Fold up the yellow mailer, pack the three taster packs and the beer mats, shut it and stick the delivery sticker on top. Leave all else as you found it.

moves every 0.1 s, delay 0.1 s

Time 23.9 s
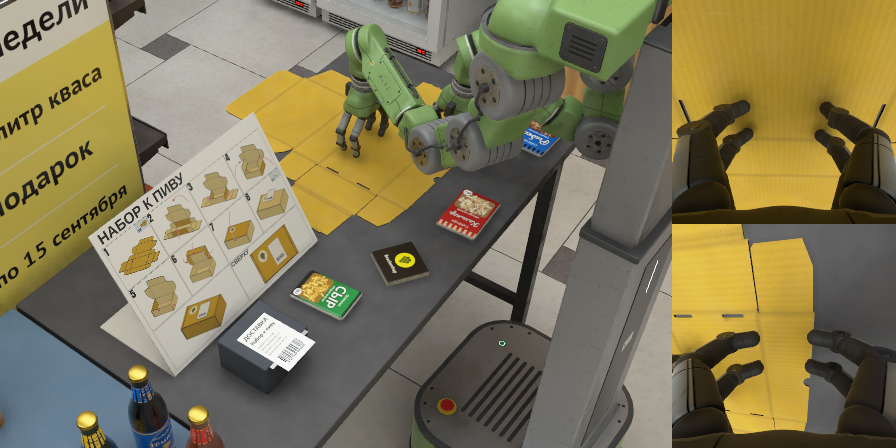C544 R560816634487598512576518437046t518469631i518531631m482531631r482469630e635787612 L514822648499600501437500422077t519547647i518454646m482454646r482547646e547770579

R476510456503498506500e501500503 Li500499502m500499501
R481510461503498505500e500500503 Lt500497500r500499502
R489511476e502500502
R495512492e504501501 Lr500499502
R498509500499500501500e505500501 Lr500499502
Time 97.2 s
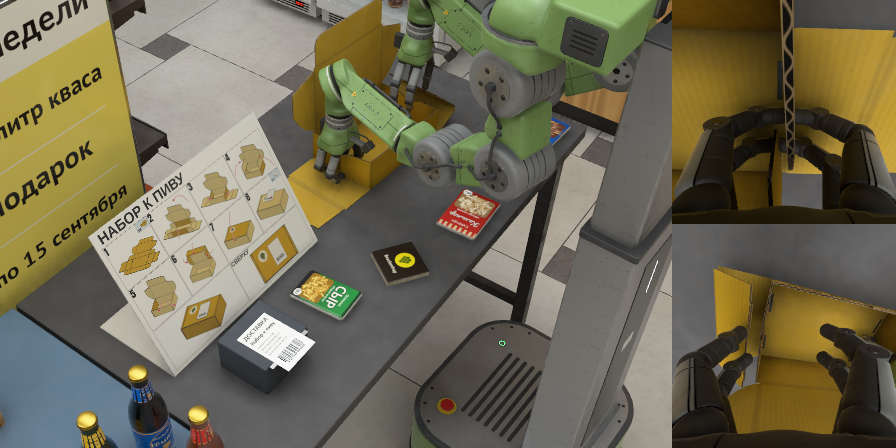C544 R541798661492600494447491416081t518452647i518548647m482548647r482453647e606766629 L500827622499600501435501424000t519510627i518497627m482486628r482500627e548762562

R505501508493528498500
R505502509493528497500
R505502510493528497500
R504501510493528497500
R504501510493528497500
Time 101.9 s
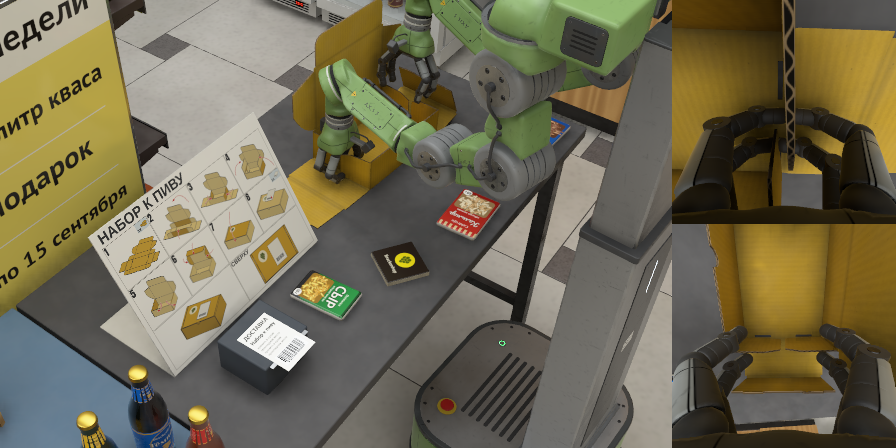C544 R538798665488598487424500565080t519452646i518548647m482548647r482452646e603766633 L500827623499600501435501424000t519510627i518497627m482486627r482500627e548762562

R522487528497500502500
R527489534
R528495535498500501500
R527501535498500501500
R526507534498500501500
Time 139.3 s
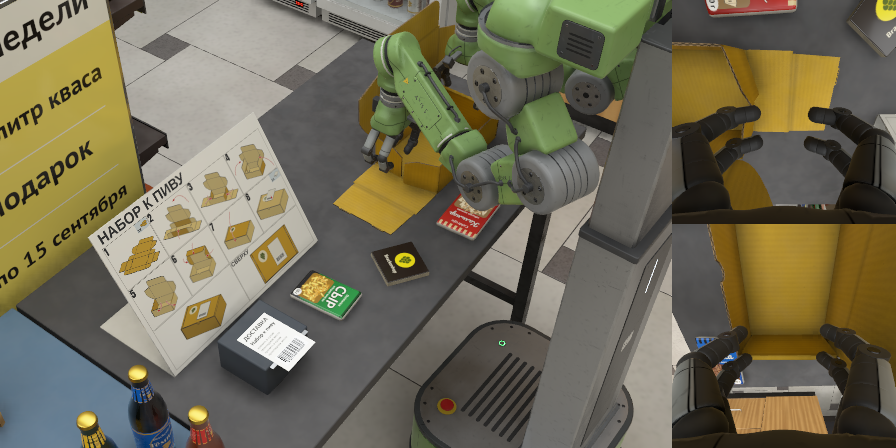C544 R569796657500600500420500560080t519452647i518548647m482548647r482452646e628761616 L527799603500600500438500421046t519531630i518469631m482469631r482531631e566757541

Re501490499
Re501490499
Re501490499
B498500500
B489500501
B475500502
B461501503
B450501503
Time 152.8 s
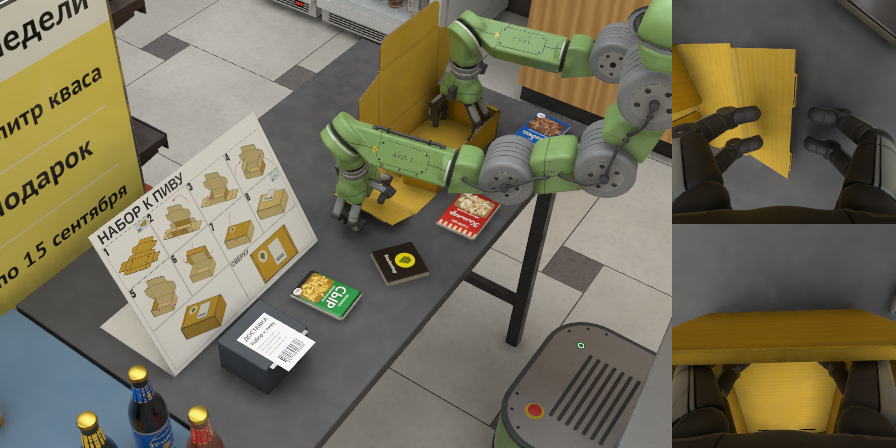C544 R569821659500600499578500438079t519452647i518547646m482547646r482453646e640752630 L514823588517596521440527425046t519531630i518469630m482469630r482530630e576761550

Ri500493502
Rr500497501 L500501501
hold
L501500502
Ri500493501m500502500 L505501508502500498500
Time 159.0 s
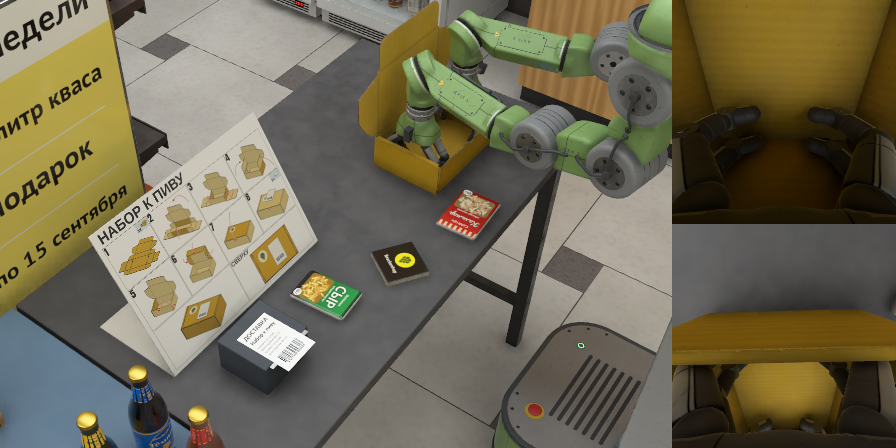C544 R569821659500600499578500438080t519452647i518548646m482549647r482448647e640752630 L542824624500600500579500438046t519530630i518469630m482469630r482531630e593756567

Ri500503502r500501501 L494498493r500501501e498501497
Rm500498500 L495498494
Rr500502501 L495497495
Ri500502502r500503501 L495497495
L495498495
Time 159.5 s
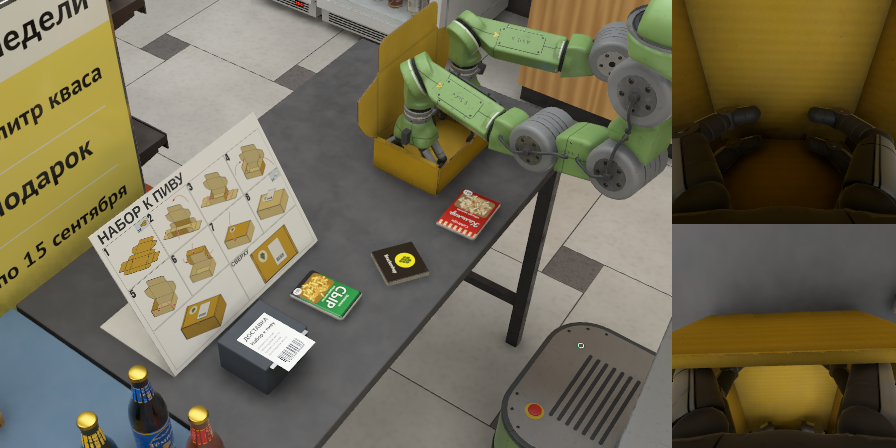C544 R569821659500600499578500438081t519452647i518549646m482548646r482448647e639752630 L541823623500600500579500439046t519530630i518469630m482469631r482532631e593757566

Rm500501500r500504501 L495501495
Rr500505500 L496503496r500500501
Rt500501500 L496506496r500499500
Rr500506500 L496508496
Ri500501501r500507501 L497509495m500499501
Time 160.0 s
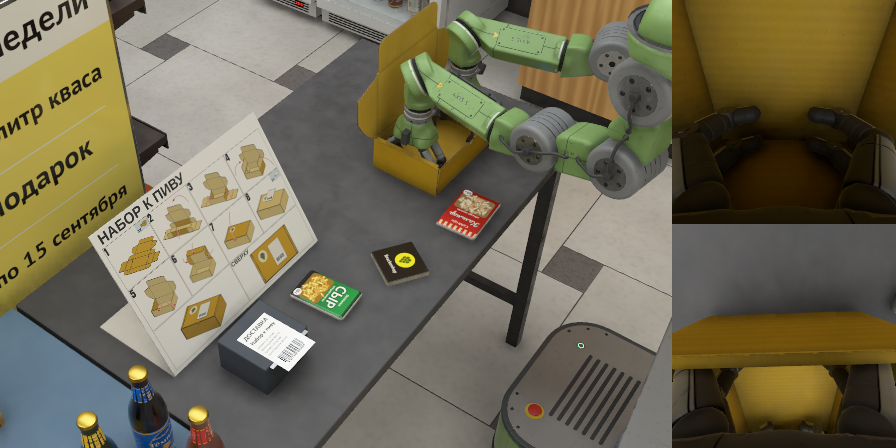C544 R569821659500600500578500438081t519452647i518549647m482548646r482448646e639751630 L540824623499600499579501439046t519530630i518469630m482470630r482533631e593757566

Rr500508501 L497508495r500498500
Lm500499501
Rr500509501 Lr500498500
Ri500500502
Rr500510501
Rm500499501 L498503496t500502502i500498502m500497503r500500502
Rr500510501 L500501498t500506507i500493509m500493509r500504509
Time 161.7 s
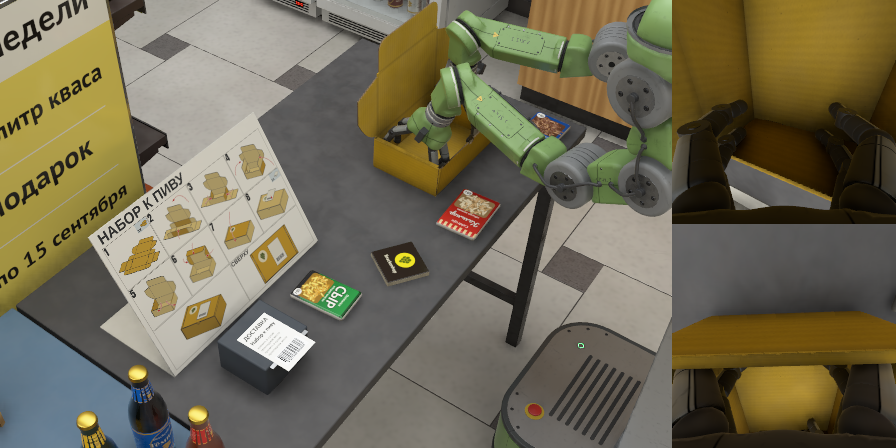C544 R568821659500600500578500438082t518452647i518549646m482549646r482453646e639752630 L539814624465590527571544445087t518554647i518451647m482447647r482549647e611766547

L502487500508501511500t500482499i500524498m500520500r500477498
L500490500507500509500t500474497i500536493m500533496r500465494
Rm500498500r500506501 L499493500506499506500t500505500i500491500m500498499r500507500
L497496499505498502500r500522501
Ri500496501 L495499497503497500500m500479500r500529501
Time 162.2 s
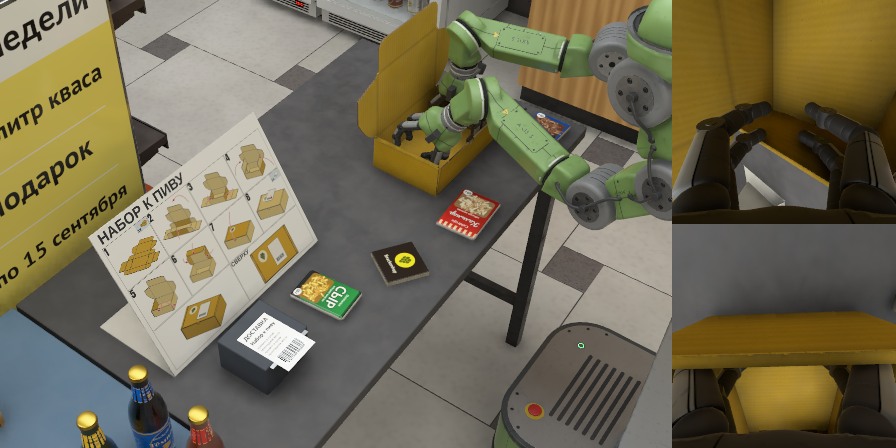C544 R569821659500600500578500438082t518452647i518549646m482548646r482453646e639752630 L539808623452579537564561454055t518539647i518468646m482464647r482534646e617769540

Rm500498501 L496501495502497499500m500492500r500519499
Ri500496502 L497501494m500498500r500513498
Rr500505501 L498501495
Ri500495502 L498501496499501500500r500506498
Lr500504499
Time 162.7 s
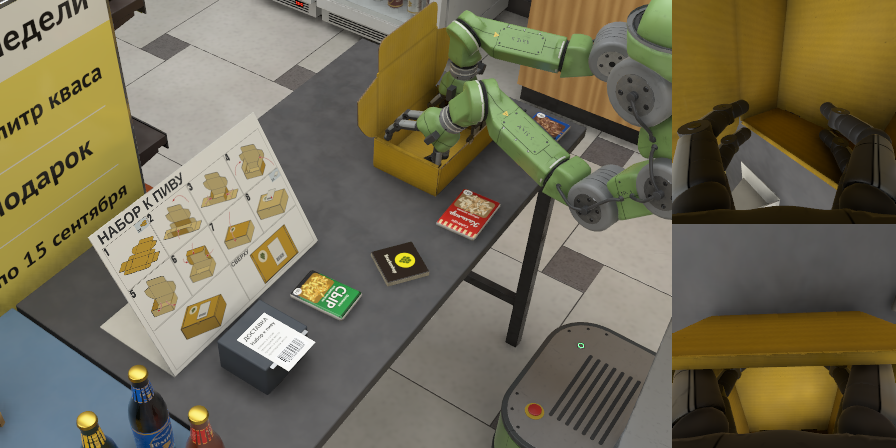C544 R569821659500600499578500438082t518452647i518549647m482548647r482453646e639752630 L538808623451579537568562460079t518548647i518453647m482451646r482554646e617769540

Rt500501500m500497500 Lr500503499
Rr500504501 L500502496499503500500r500502499
Ri500495501 L500504496499503499500r500501499
L500507496498503499500r500500499
Ri500494501 L499510496497503499500r500499500
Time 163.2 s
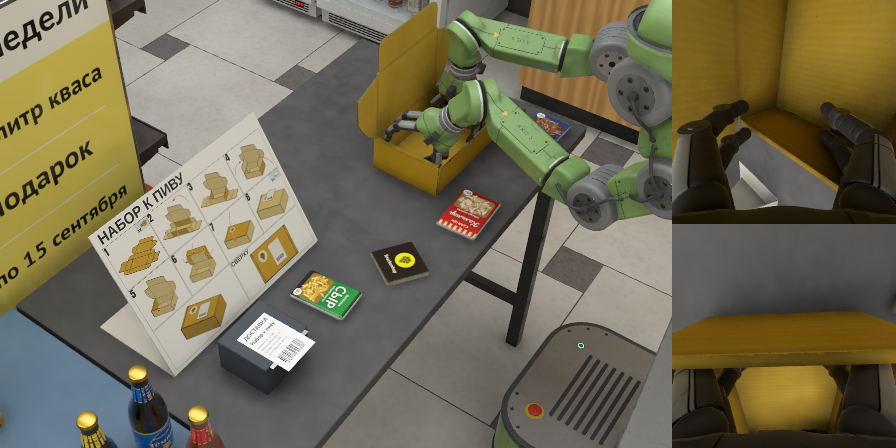C544 R569821659500600500578500438081t518452647i518549646m482548646r482453647e639752630 L538809623451579537569561460079t518548647i518453647m482452646r482551646e616769541

Rr500503502 L499513496497503498500
L498513497498503498500r500500501
L497514497498503498500r500500501
Rm500499501r500504501 L497515497498503498500m500504501
Rm500500501 L497515497498503497500m500506501
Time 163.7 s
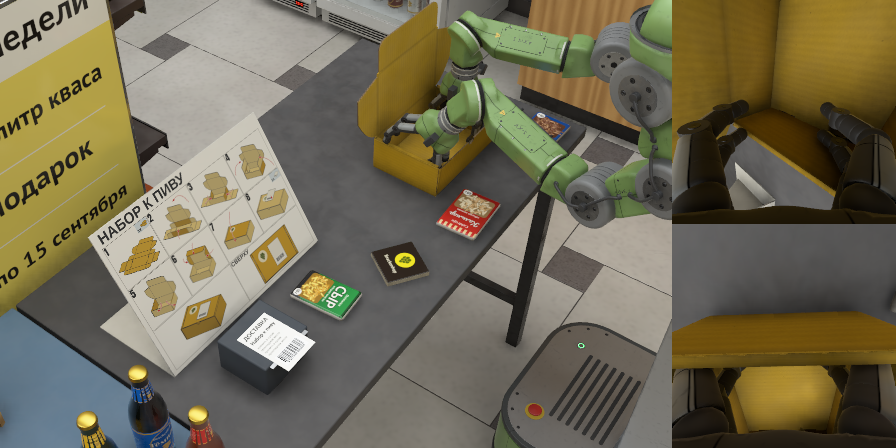C544 R569821658499600500578501438079t518452647i518547646m482546647r482452647e640752630 L538811622453581534570558459080t518548647i518453647m482446645r482549647e615769542

Lm500509502r500499500
Rm500501501r500505500 Lm500511502
Lm500513503
Rm500502501 Lm500514503
Rt499500500i500497502m500503500r500505500 Lm500516503
Lm500517502
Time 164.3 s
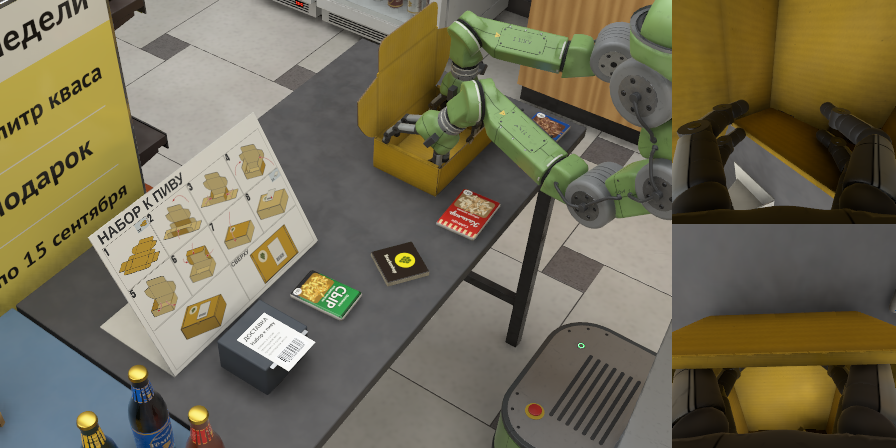C544 R569821658500600500578500438079t518452647i518547647m482546647r482452647e639752630 L538811622453581535570558459079t518548647i518453647m482445646r482549646e615769542

Lm500518502
Rt501500500m500504500r500505500 L497513499497502494500m500519502r500499500
Ri500498501m500504500 L498511501497500491500m500520502r500498501
L498508501493500487500m500521502
Rm500503500r500505500 L498506501489500482500m500523502
Ri500499501 L499504502487501480500m500524502r500498500
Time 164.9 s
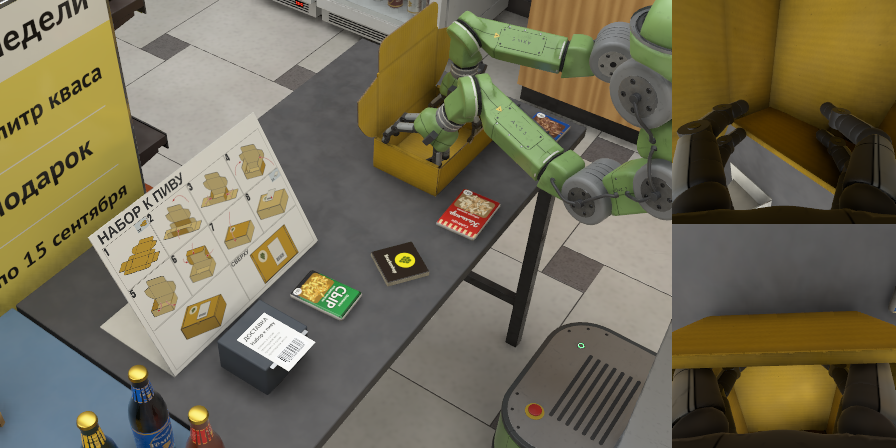C544 R569821658500600500578500438079t518452646i518547647m482548647r482452647e639752630 L538810623459586530576550458080t518548647i518452647m482446646r482548647e610765547

L499504501486501479500m500524502
L499505501486501479500m500524501
L499506501486501480500m500524501
Ri500499501 L500507501486501480500m500524501
L500507500486501480500r500500499
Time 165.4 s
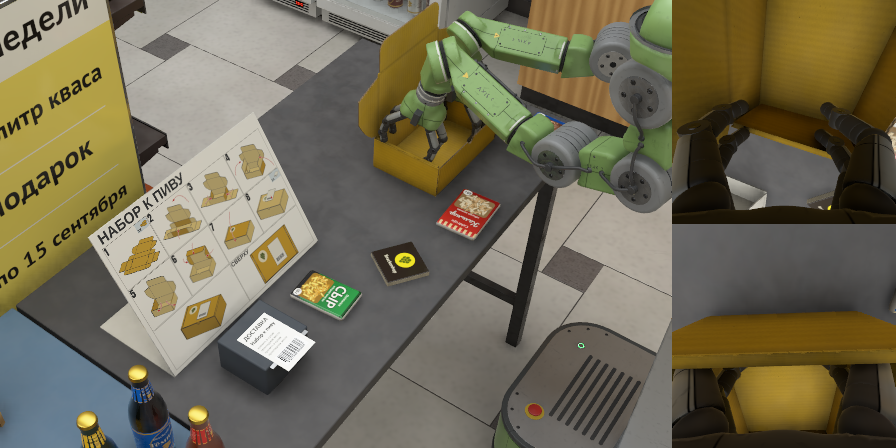C544 R569821658500600500578500438080t518452646i518547646m482548646r482453646e639752630 L537805623483598511585520452080t518548647i518452647m482450646r482547647e597754562

Ri500499501 L500507500486502479500
L501508499487503479500m500523500
Ri500499501r500503500 L502510495491508484500r500501500
Ri500499502r500503501 L504514492496512491500
Rm500501501r500502501 L506518493500509497500i500499500m500521501
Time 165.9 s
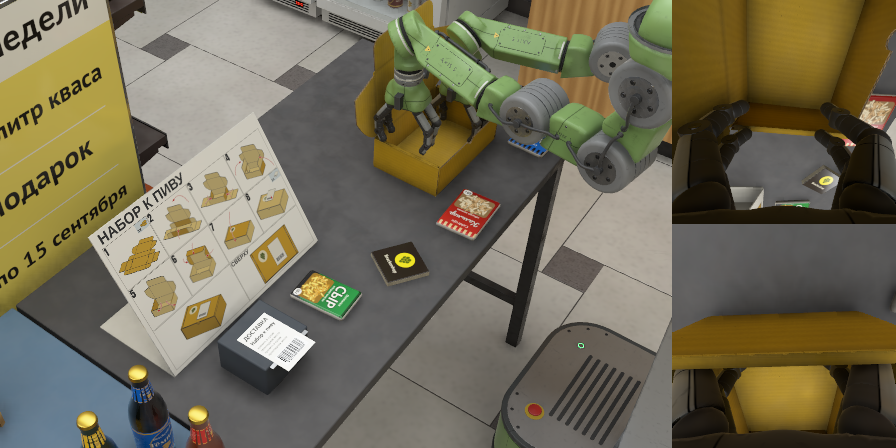C544 R569821659500600500578500438080t518452647i518549646m482550646r482454646e639752630 L536801623504600495582494444079t518548647i518453647m482454646r482547646e587744570

L508520494502504500500m500519501
Rm500500501r500501501 L508521495502502501500
Rr500501501 L507522496501501499500m500518501
Rr500501501 L505522497500500497500r500502502
Rt500501500m500501500 L505522497m500513501
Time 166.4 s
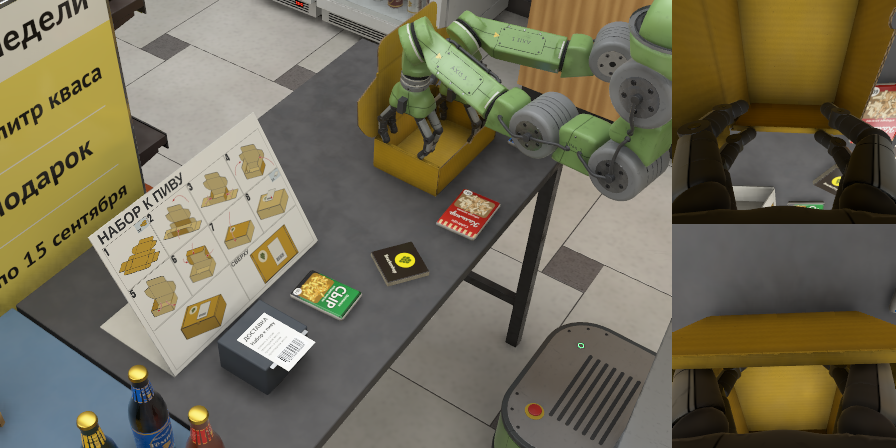C544 R569821658500600499578500438080t518452646i518547647m482548647r482453646e639751630 L537802622496600501579503439080t518548647i518452647m482458647r482546644e591748566

L505522497500500497500m500512501r500503504
Ri500500501r500501501 Lm500511501r500504504
Lm500510500
L504523498m500509500r500506504
R504515501r500500501 L504522498m500508500
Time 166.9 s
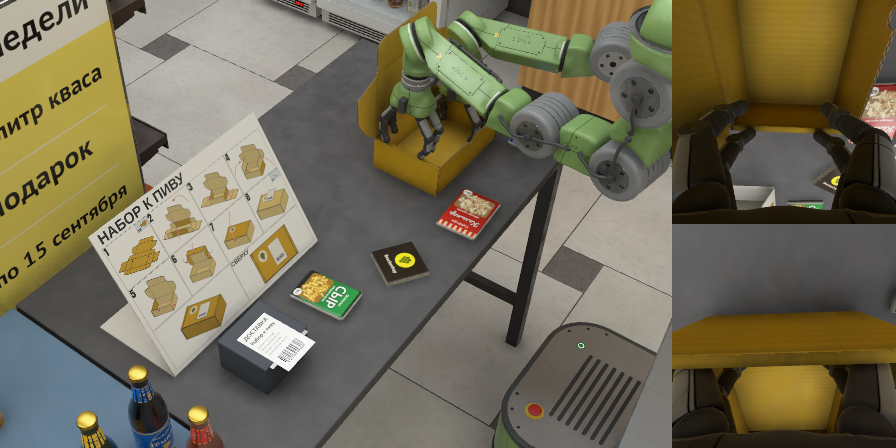C544 R569821658500600500578500438079t518452646i518547647m482548647r482453647e639752630 L537802622497600500579503439080t518548647i518452647m482457648r482545645e591748567

R502511499 L505519497m500507500r500507504
R500507496500499500500 L505516497501500497500m500506500r500508503
R499503495i500501501 L505511498501500497500m500505500r500510503
R499496495m500499500 L505507498m500504500r500511502e503506496
R499484495m500499500 L506502497m500503500r500513501e503507495
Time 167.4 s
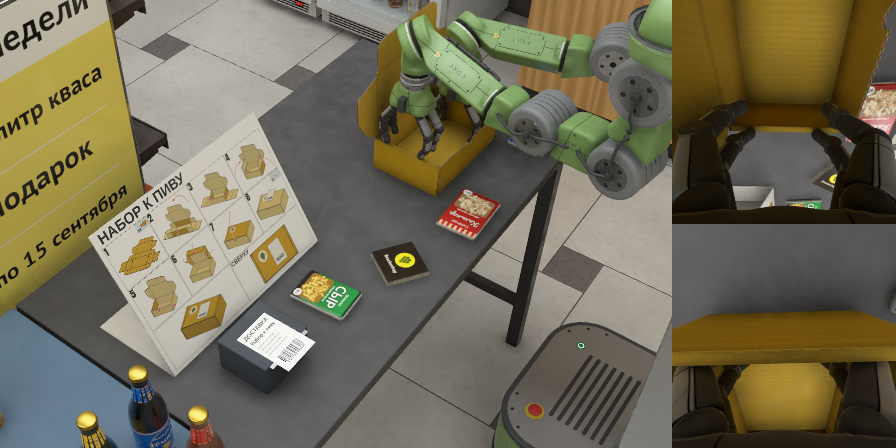C544 R569821658500600500579500439079t518452646i518548647m482549647r482452647e640752629 L537802621499600498579500439080t518548647i518452647m482457647r482543648e591747567

R498470495i500500499e500494499 L506497496m500501499r500513500e504503495
R498461495r500500499 L507492496m500498499r500510499
R499460496t500499500 L506487497m500495500r500499499
R500470497r500499499 L504490498m500494500r500494499
R500485498 L503496499m500495500r500493499
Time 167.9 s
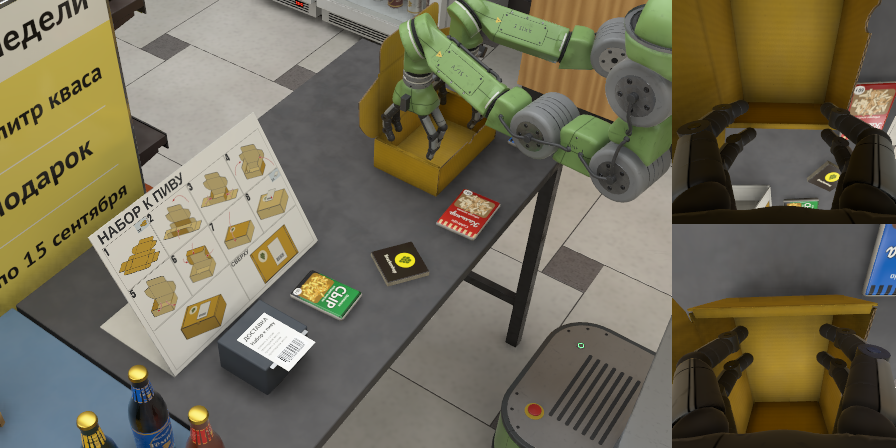C544 R567804656499600500579501439080t518452647i518548647m482548647r482453647e640746628 L540798620500600500579500439080t518548647i518452647m482456647r482554648e593747565

L501498500
R500499500
hold
Re499493500 Le499501501
hold
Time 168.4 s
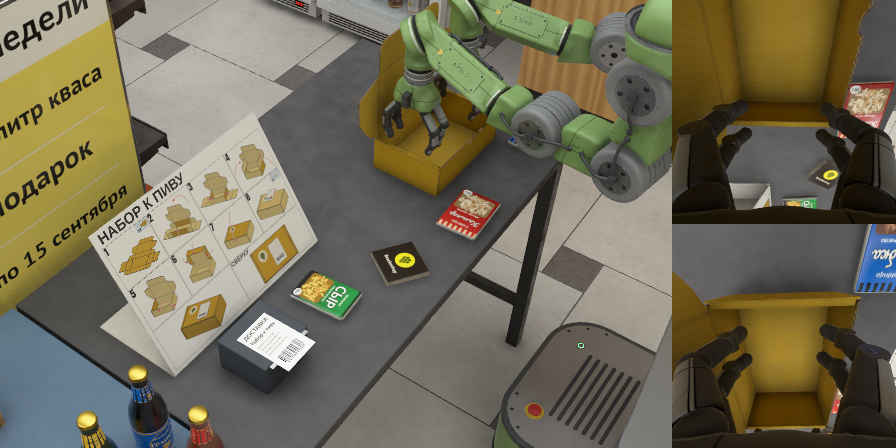C544 R567802655500600500579500439080t518452647i518548647m482548647r482452646e639744628 L540797620500600500579500439080t518548647i518452647m482452647r482548647e593747565

hold
hold
hold
hold
R501501500 L502500499
hold
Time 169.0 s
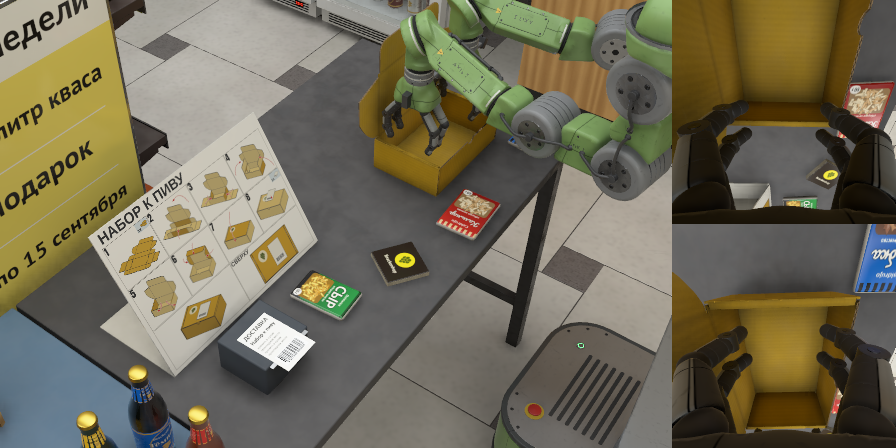C544 R567802655500600500579500439080t518452647i518548647m482548647r482452646e639744628 L540797620500600500579500439080t518548647i518452647m482452647r482548647e593747564

hold
hold
R511488496t500494500i500506500m500506500r500494500 L510498489t500506500i500494500m500494500r500506500
R522479494t500489500i500511500m500511500r500489500 L520496479500499500500t500511500i500488500m500488500r500511500
R533483494t500488500i500512500m500512500r500488500e526504492 L525496474500498500500t500511500i500488500m500488500r500512500e520508478
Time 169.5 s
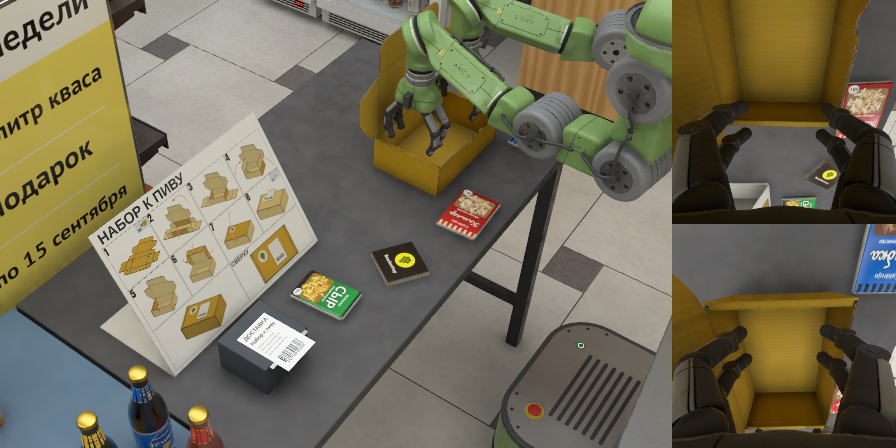C544 R569799655500600500579500439087t518448647i518551647m482551647r482449647e644743627 L542797617500600500579500439087t518552647i518449647m482449647r482551647e597748560

R541493495500499500500e530512492 L525497473500498500500e519511479
R543498497500499499500e532515491 L523499474t500503500e519509480
R542499498e531514491 L522500474499498499500e518509480
R541502499 L521503474499498499500
R541505499 L521505474499498499500
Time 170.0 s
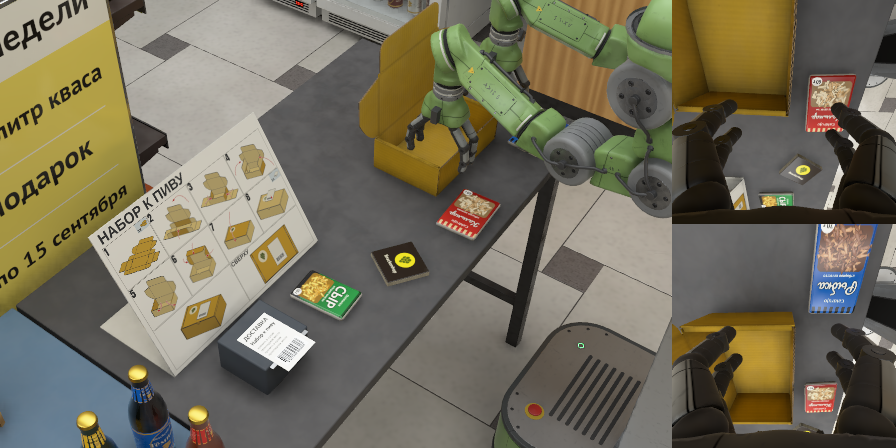C544 R590796653499600500579501439107t518438647i518561647m482561647r482439647e662750621 L555796603500600501581501442106t518561647i518439647m482439647r482561647e608753548

R542507500500499499500e517500494 L521506474e520513479
R542509501 L522508473499498500500e520515479
R540510502 L521509475
R536510502 L519509478500498499500
R523506502 L511506485
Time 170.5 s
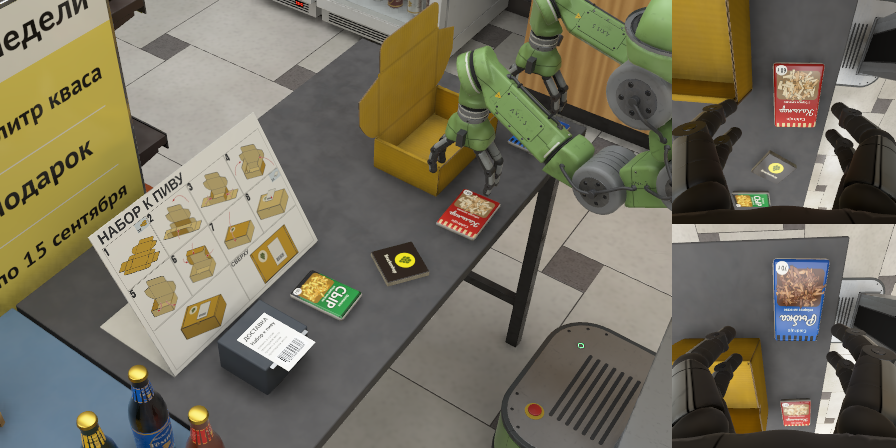C544 R612800653499600500580501440107t518438647i518561647m482561647r482439646e679753614 L566800589499600500583501444106t518561647i518439647m482439647r482561647e620758536

R511503501 L505503493
hold
hold
hold
hold
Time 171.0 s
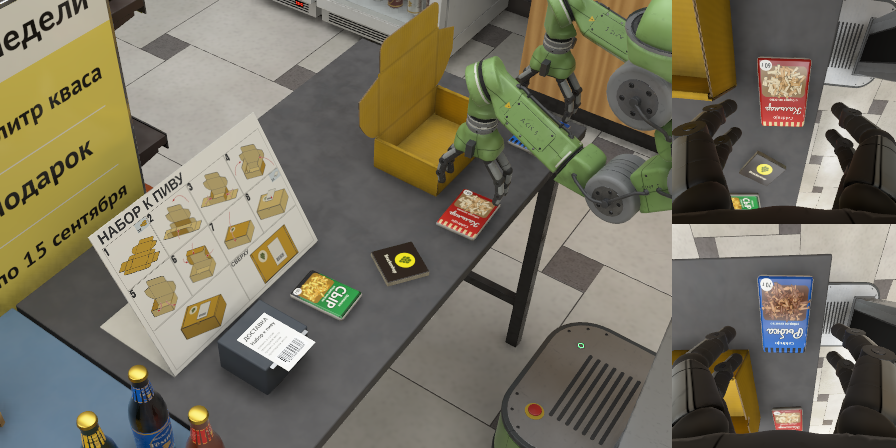C544 R616801654500600500580500440107t518438647i518561647m482561647r482439646e680753613 L568801587500600500583500445106t518561647i518439647m482439647r482561647e621758535

hold
hold
hold
R501500499
hold
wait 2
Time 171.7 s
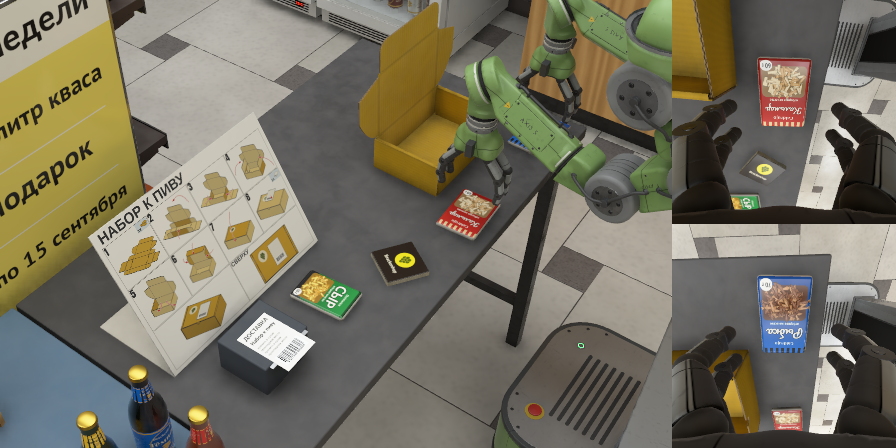C544 R616801654500600500580500440107t518438647i518561647m482561647r482439646e680753613 L568801587500600500583500445106t518561647i518439647m482439647r482561647e621758535

R502522501500501500500t500508500i500495500m500496500r500505500
R503544503500503500500
R503546503m500496500r500505500
R501536501t500501500i500495500m500496500r500505500
R501523499m500496500r500505500
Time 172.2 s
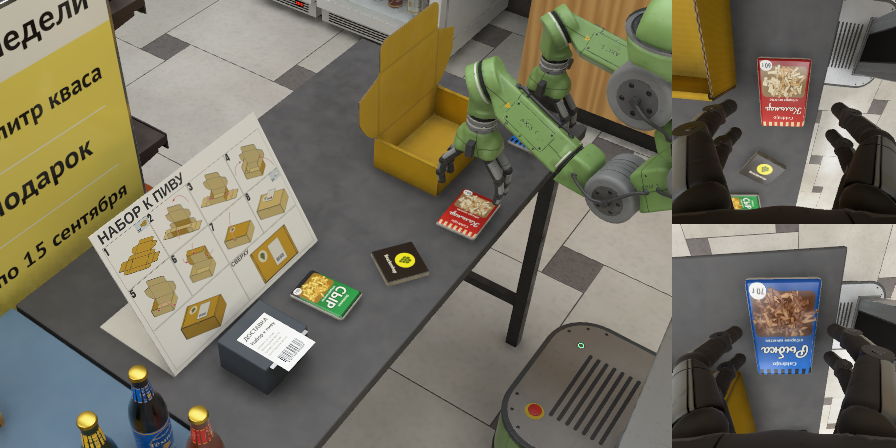C544 R617819655500600500578499438094t518446647i518555647m482556647r482445646e681761613 L568801587500600500583500445106t518561647i518439647m482439647r482561647e621758535

R501512499t500501500i500495500m500496500r500506500
R501505500t500502500i500495500m500496500r500506500
Rt500503500i500499500m500496500r500501500
Rt500503500i500501500m500496500
Rt500503500m500501500
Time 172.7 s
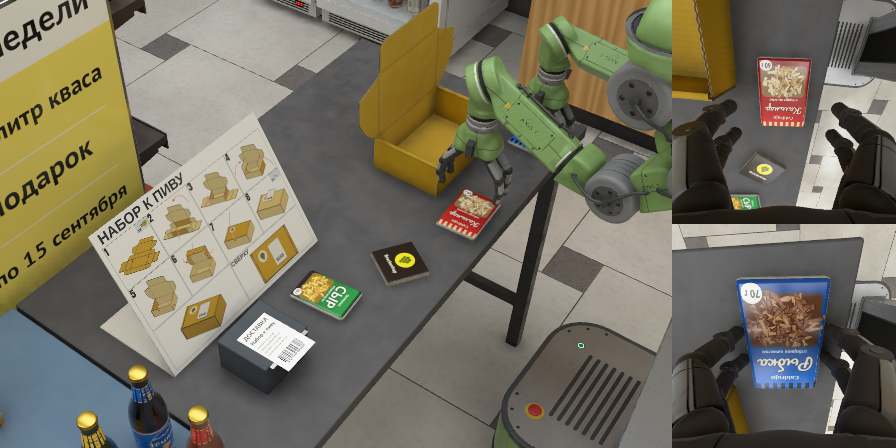C544 R617822655500600500578500438089t518449647i518553647m482553647r482448646e681763613 L568801587500600500583500445106t518561647i518439647m482439647r482561647e621758535

Rt500501500i500495500m500497500r500505500
Rt500507500i500486500m500487500r500514500
Rt500513500i500478499m500478499r500522499
Rt500514500i500477499m500476499r500524499
Ri500478499m500478499
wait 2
R500496499
R500491499
R500480500e498500501
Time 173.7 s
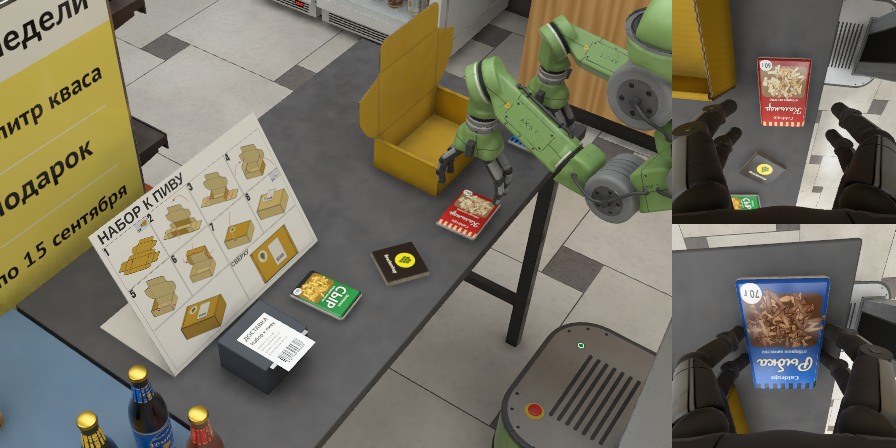C544 R617821655500600500578500438085t518450647i518550646m482550647r482450646e681762613 L568801587500600500583500445106t518561647i518439647m482439647r482561647e621758535

R498468499e496496503
R487460496
R474457494
R463463492e467487515
R456470490e462489515
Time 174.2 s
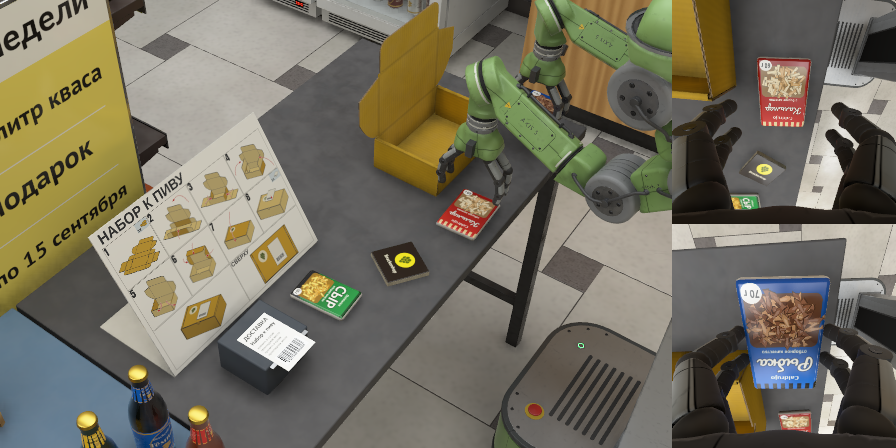C544 R607801652500600500578500438085t518450647i518550646m482550647r482450646e673757617 L568801587500600500583500445106t518561647i518439647m482439647r482561647e621758535

R451481491e458490514
R448490493e456490513
R447497494
R446500495500499501500
R447501493
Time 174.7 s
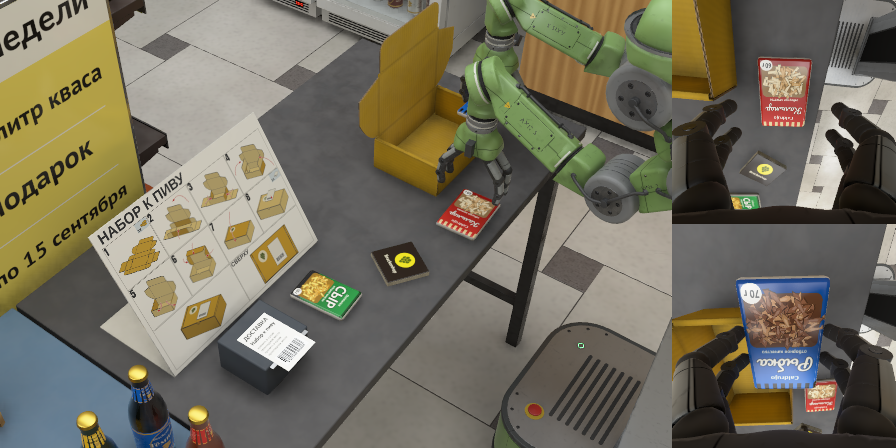C544 R578797649502600500579499438085t518450647i518550646m482550647r482450646e648752624 L568801587500600500583500445106t518561647i518439647m482439647r482561647e621758535

R449503489
R454506482
R462508477
R477506482
R491503491
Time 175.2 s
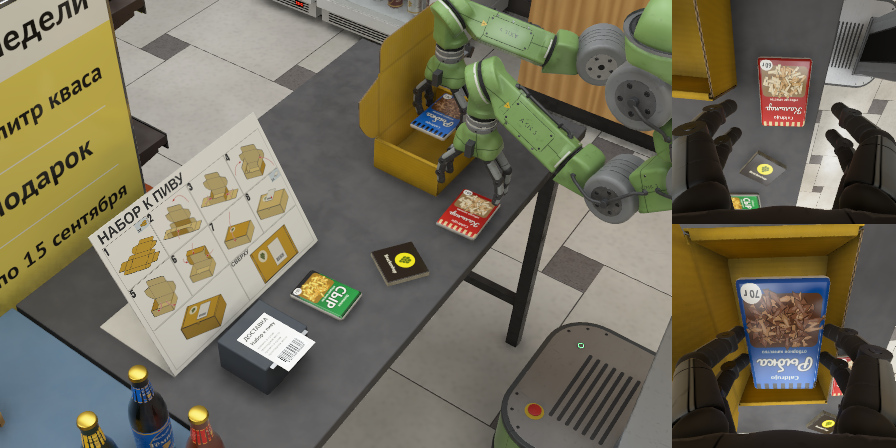C544 R556800640502600500579499439085t518450647i518550646m482550647r482450646e630749624 L567801587500600500583500445106t518561647i518439647m482439647r482561647e621758535

hold
hold
R501500501
hold
R501502500
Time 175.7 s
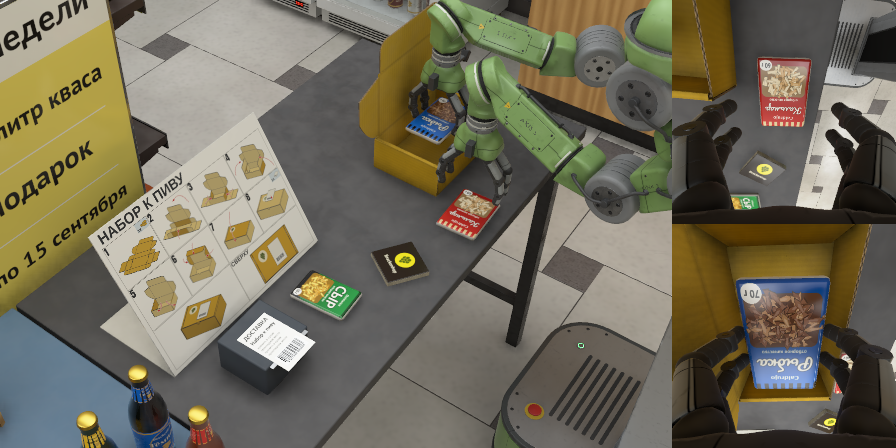C544 R555800640500600500579500439085t518450647i518550646m482550647r482450646e630750624 L568801587500600500583500445106t518561647i518439647m482439647r482561647e621758535

R501518500
R501535500500499500500
R501542501
R501541501500499501500
R501530500
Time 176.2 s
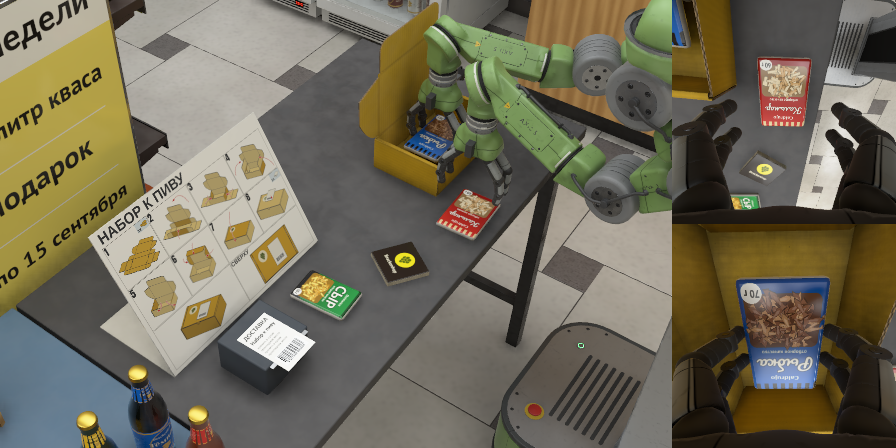C544 R555817640501600500580499440085t518450647i518550646m482550647r482450646e630757624 L567801587500600500583500445106t518561647i518439647m482439647r482561647e621758535

R501516500
R501505500
hold
hold
hold
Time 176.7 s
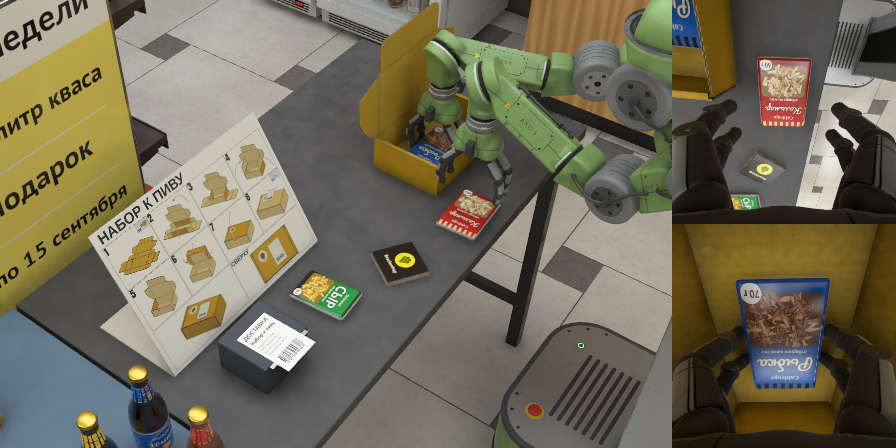C544 R555821640500600500580500440086t518449647i518551647m482551646r482449646e631758623 L568801587500600500583500445106t518561647i518439647m482439647r482561647e621758535

hold
R501500500
Rt500507500i500489500m500489500r500512500
Rt500499500i500500501m500499500r500500501
Ri500501500m500501500r500499500
Rt500499500i500501500m500501500r500499500
Rt500498500i500502500m500502500r500499500
Rt500497500i500503500m500503500r500498500
Rt500494500i500507500m500507500r500493500
Ri500508500m500505500r500492500
Ri500507500r500493500
Rr500495500
